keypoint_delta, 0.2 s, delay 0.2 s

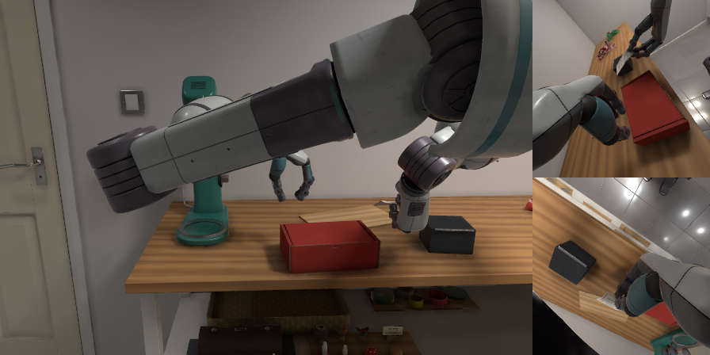R 337 340 996, 0 18 98, 1 98 -18, 0, tips 21 47 152, 30 63 154, 5 64 154. L 65 334 1074, 1 100 8, -97 3 -22, 30, tips 21 -33 153, 30 -83 154, 6 -83 155. Base. Camera 506, 0 26 97, 100 1 0

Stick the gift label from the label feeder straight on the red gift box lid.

R402502485485509499486508498t501511496i499493497m501496498 L499500500497500499506500501t500500500i500500500m500500500 B500500500
